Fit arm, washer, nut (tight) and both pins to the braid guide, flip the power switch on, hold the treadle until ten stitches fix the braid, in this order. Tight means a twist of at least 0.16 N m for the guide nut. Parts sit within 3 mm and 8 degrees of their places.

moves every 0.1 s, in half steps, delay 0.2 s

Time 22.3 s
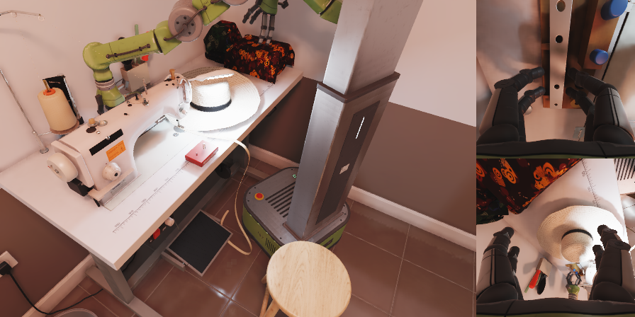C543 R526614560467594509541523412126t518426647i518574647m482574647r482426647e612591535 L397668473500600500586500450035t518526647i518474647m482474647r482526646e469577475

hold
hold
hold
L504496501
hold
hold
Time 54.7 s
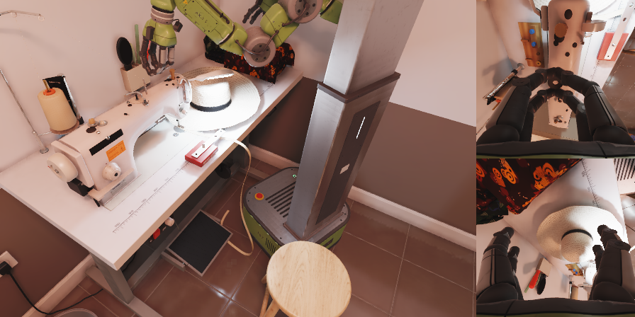C543 R526614560467594509541523412126t518426647i518574647m482574647r482426647e612591535 L446609459474596495583519447000t519503646i518497646m482496645r482502645e523594474

L579550447495498488500
L568570456501498484500
L555588471505500483500
L543598484507500483500
L536604492507500483500
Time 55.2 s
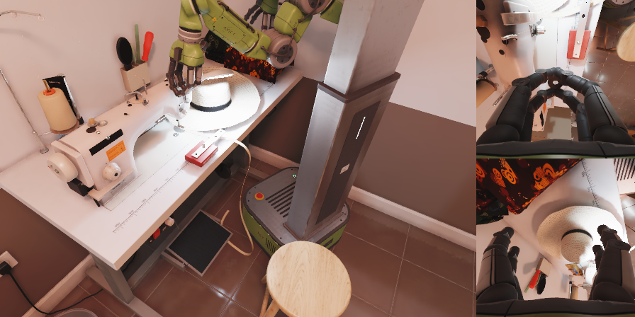C543 R526614560467594509541523412126t518426647i518574647m482574647r482426647e612591535 L467619444482598492584511448000t519503646i518497646m482496645r482503645e537598478

L533602495507500483500
L528600496507500485500
L524594497504500489500
L515576498502500494500
L506554500
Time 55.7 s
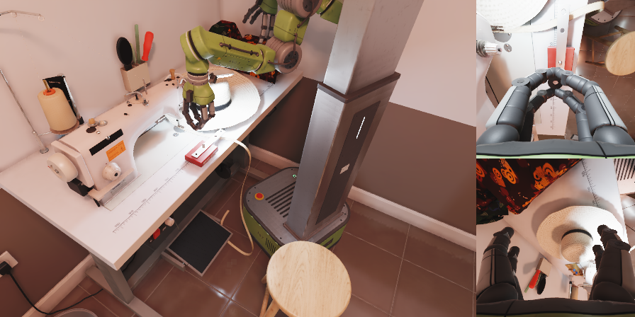C543 R526614560467594509541523412126t518426647i518574647m482574647r482426647e612591535 L477647441497600499585502448000t519503646i518497646m482496645r482502645e542604481

L502528501
L502510501
hold
hold
hold
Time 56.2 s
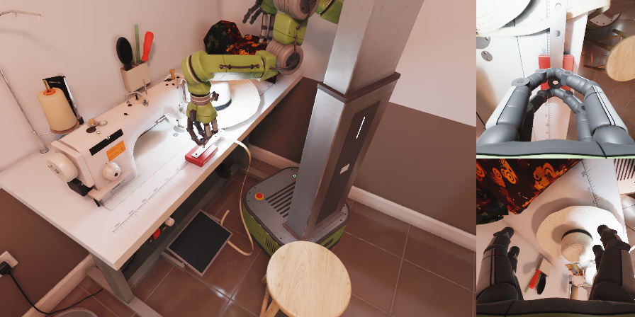C543 R526614560467594509541523412126t518426647i518574647m482574647r482426647e612591535 L479660441500600500585500448000t519503646i518497646m482496645r482502645e544605482

L502504501
L502512499
L502514499
L500512500
L500512500
L502512501
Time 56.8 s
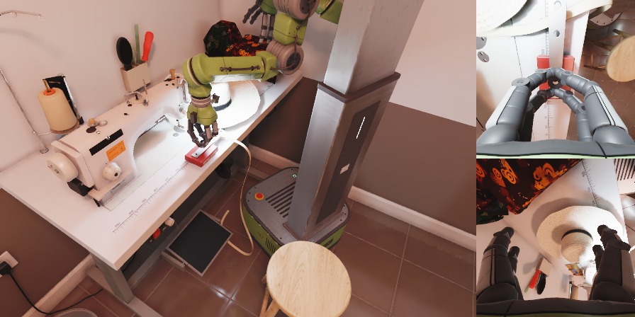C543 R526614560467594509541523412126t518426647i518574647m482574647r482426647e612591535 L479662441500600500585500448000t519503646i518497646m482496645r482502645e544605482

L502508501
hold
hold
hold
Lt499494497i500510495m500508496r500492496
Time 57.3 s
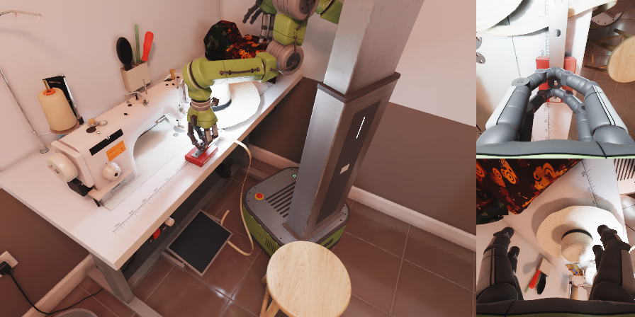C543 R526614560467594509541523412126t518426647i518574647m482574647r482426647e612591535 L479665441500600500585500448000t519503646i518497646m482496645r482502645e544605482

Lt499503499i500500498m500499499r500502499
Lt499512500i500488500m500489501r500513501
Lt500515501i500484502m500485502r500516502
Lt500515501i500482502m500484502r500517502
Lt500507501i500490501m500492501r500509501
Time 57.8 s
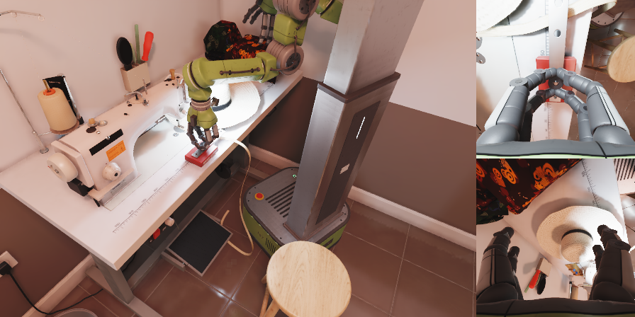C543 R526614560467594509541523412126t518426647i518574647m482574647r482426647e612591535 L479665441500600500585500448001t518510646i518493645m482492645r482508645e544605482

Lt500502500i500497500r500503500
Lt500499500
hold
hold
L502486501
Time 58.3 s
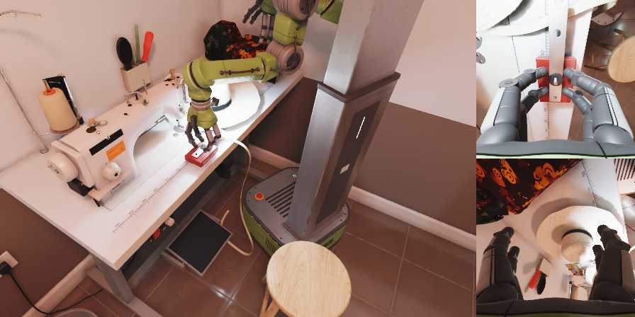C543 R526614560467594509541523412126t518426647i518574647m482574647r482426647e612591535 L479665441500600500585500448023t518519647i518480646m482481647r482520646e544605482

L502462501
L498440501499500502500
L489422501496500505500
L483412501495500509500
L479404502495500511500
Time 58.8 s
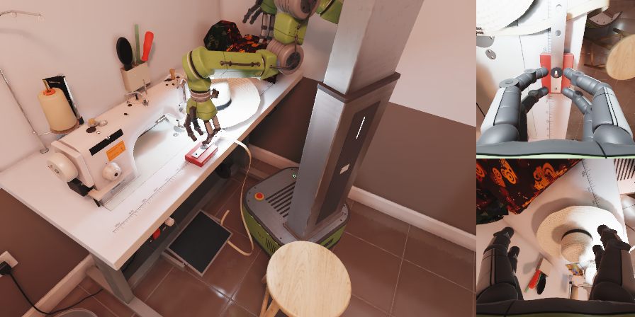C543 R526614560467594509541523412126t518426647i518574647m482574647r482426647e612591535 L478655441498600499585501448022t518519647i518481646m482481647r482519646e544605482

L478400504495500511500
L476400503494500513500
L474402504496500513500
L468404509496500513500
L458412521494500513500
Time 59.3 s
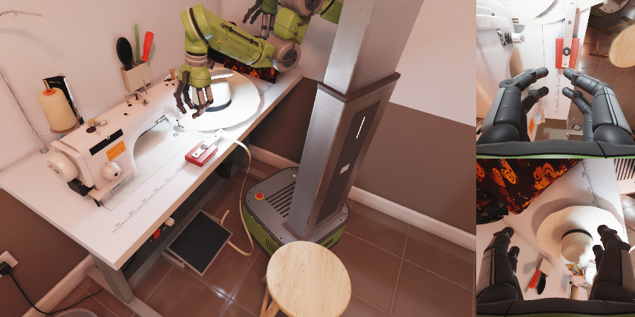C543 R526614560467594509541523412126t518426647i518574647m482574647r482426647e612591535 L472629442487599493585508447022t518519647i518481646m482481647r482519646e541602480

L446422532496500511500
L435442543501500509500
L427462553504502507500
L421478559506502506500
L420490563506502506500
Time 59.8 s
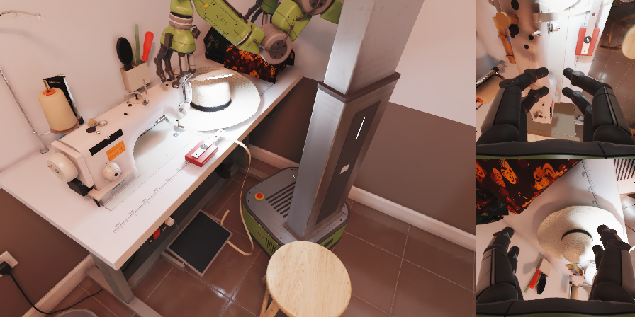C543 R526614560467594509541523412126t518426647i518574647m482574647r482426647e612591535 L457609450478597491584515447022t518519647i518481646m482481647r482519646e532593476

L419496565507502504500
L419498565507500504500
L419504561508500507500
L418514554508502507500
L417526537508502502500
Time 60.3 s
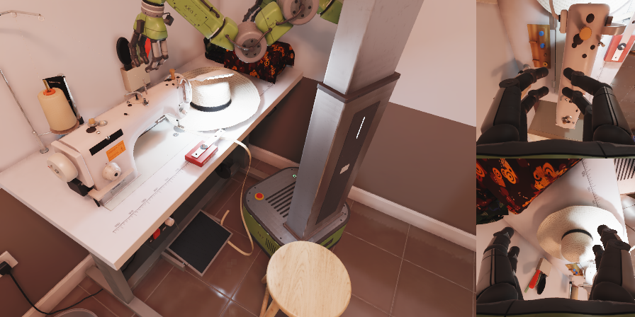C543 R526614560467594509541523412126t518426647i518574647m482574647r482426647e612591535 L435607468474597497583520448022t518519647i518481646m482481647r482519646e515591475

L418544515506500495500
L426562490503500490500
L439572467500500485500
L452576452500500485500
L460578446500500485500
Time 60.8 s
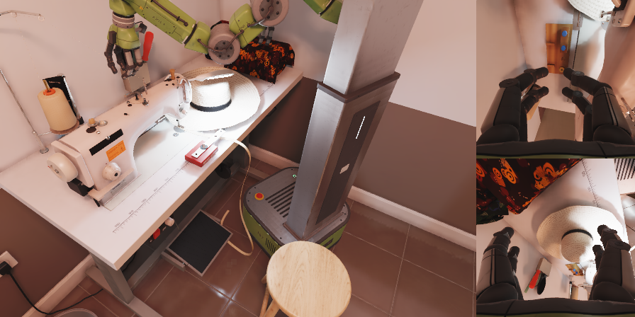C543 R525614560467594509541523412126t518426647i518574647m482574647r482426647e612591535 L413619473479598501583518448022t518519647i518481646m482481647r482519646e496594475

L463580443500500485500
L464580441498500487500
L465580445500500487500
L468580453499500489500
L480572464500500494500
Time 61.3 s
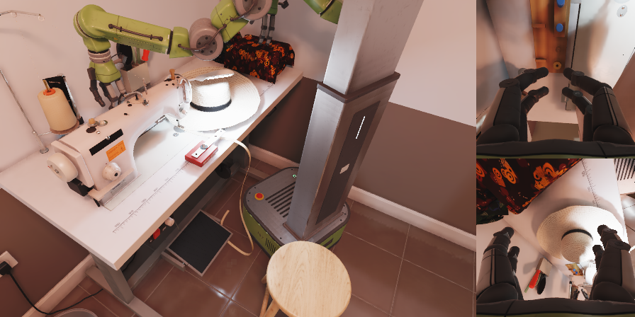C543 R526614560467594509541523412126t518426647i518574647m482574647r482426647e612591535 L402640459495600500585504448022t518519647i518481646m482481647r482519646e483588470

L493556481
L502536494
hold
hold
hold
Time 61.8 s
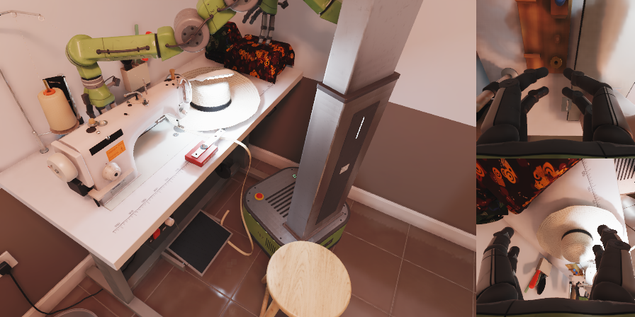C543 R526614560467594509541523412126t518426647i518574647m482574647r482426647e612591535 L398656453501600500585500447022t518519647i518481646m482481647r482519646e473580466

hold
L502500499
hold
hold
hold
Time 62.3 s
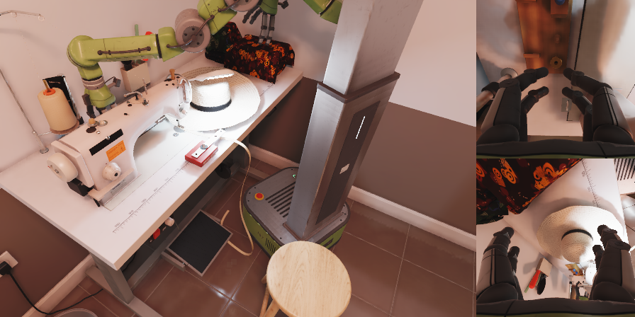C543 R526614560467594509541523412126t518426647i518574647m482574647r482426647e612591535 L398656453500600500585500447022t518519647i518481646m482481647r482519646e474581466

L502520499t500503500i500498500m500498500r500502500
L502542499t500506500i500494500m500494500r500506500
L502550499
L500548500i500496500
L500540500
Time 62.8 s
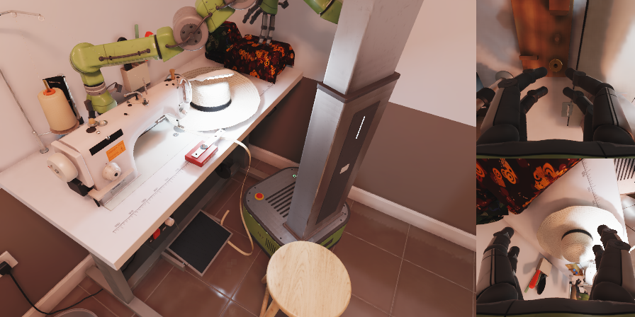C543 R526614560467594509541523412126t518426647i518574647m482574647r482426647e612591535 L398662453500600500585500447029t518523647i518478646m482478647r482522646e472579466

L504526501
Le476468497
hold
L504498499
hold
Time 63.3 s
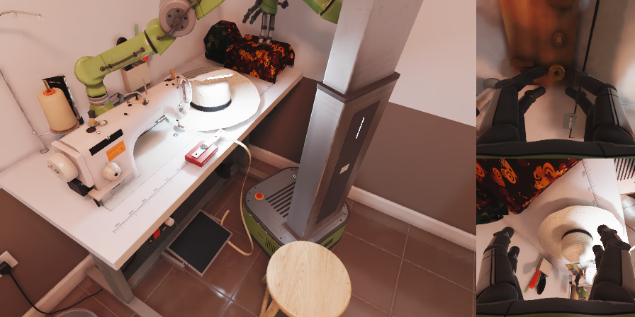C543 R526614560467594509541523412126t518426647i518574647m482574647r482426647e612591535 L398670453500600500585500447033t518525647i518475646m482475647r482525646e465569464

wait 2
Lm500501500
Lt500495500i500504500m500505500r500496500
L506498500e506510502
Lt500498500m500505500r500496500e506512502
Lt500501500i500504501m500506500r500496501
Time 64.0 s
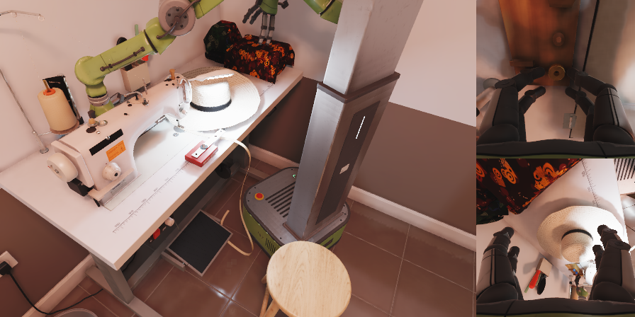C543 R526614560467594509541523412126t518426647i518574647m482574647r482426647e612591535 L398670453500600501585501447032t518524647i518476646m482476647r482525646e464569464

Li500504501m500505500r500496501
L504494501i500504500m500505500r500495500
L504474501i500506500m500506500r500494500
L506446506499496502500i500506500m500506500r500494500
Re498502499 L517422520500490506500i500505500m500506500r500494500e568570519
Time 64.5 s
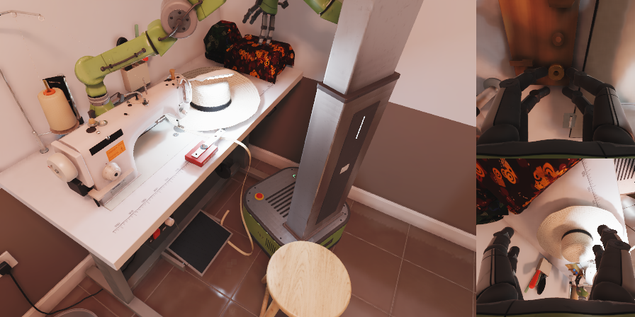C543 R526614560467594509541523412126t518426647i518574647m482574647r482426647e612590535 L398670453500600500585500447027t518524647i518481647m482484647r482519647e466571465

L531410535503482509500i500506500m500506500r500494500e573566522
L538404545505478512500i500506500m500506500r500494500
L540404548504478514500i500506500m500506500r500494500
L536404547504478514500i500506500r500494500
L536404547505478512500t500498499i500502499m500502499r500498499
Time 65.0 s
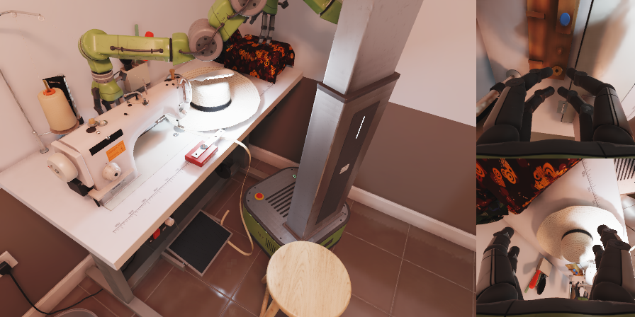C543 R526614560467594509541523412126t518426647i518574647m482574647r482426647e612591535 L403650460493600502590507458019t518524647i518489647m482492647r482510647e484590470

L536404547505478512500t500493498i500507497m500508496r500491496
L537404545505478512500t500497500i500503500m500502499r500496499
L547406537505476512500t500496501
L558410524506472514500t500497501
L570426503505468510500t500495500r500497499
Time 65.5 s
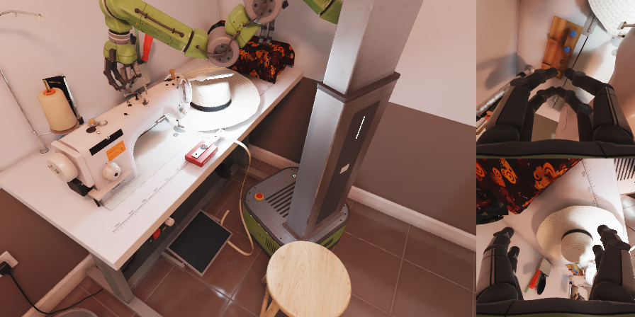C543 R526614560467594509541523412126t518426647i518574647m482574647r482426647e612591535 L412625472479598502595521477007t518519646i518496645m482495647r482507647e496596475

L579444480503466503500t500494500
L584466457502464499500t500495500
L587484441503464497500t500495500
L588494433501466496500t500495500
L588498431501468496500t500495500
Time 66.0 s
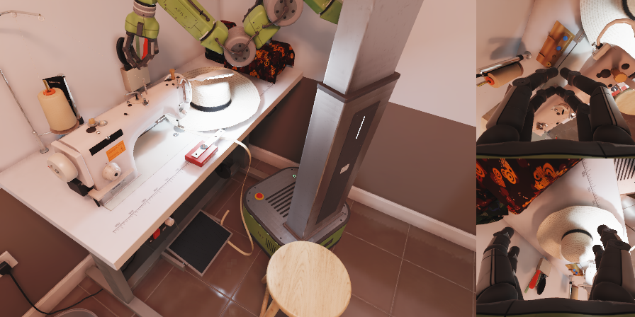C543 R526614560467594509541523412126t518426647i518574647m482574647r482426647e612591535 L431607471471596498596529506001t518513647i518496647m482494647r482507648e510595475

L588502431501468496500t500494500
L588510431501466496500t500497499i500503498m500505498r500495498
L584524436502464494500t500496498i500507497m500508497r500492497
L580540443504462493500t500496498i500507497
L571560453505464489500t500496498
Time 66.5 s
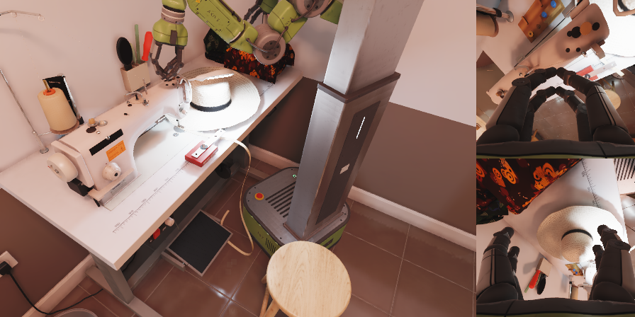C543 R526614560467594509541523412126t518426647i518574647m482574647r482426647e612591535 L454607452475596492590527536000t518508647i518494648m482494647r482507648e529593475

L561576464509466486500r500492497
L551590476509466484500
L543598484509468486500m500507497r500493497
L540602487510468486500i500505497
L539602489510470486500t500497498m500506496
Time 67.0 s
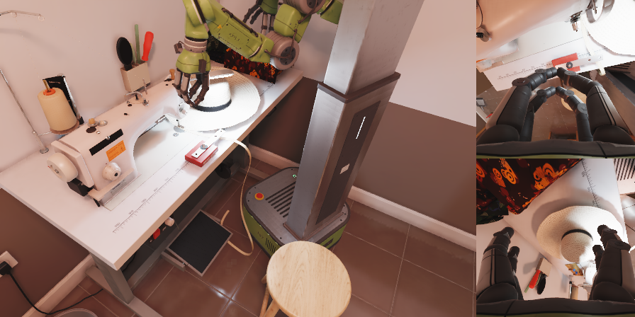C543 R526614560467594509541523412126t518426647i518574647m482574647r482426647e612591535 L473625441487599492575515564000t518508647i518495647m482494647r482506648e539600479

L534598492508474488500m500506497r500494497
L529594494507478492500i500505498
L518576497504486495500
L507552498m500506497
L502526499
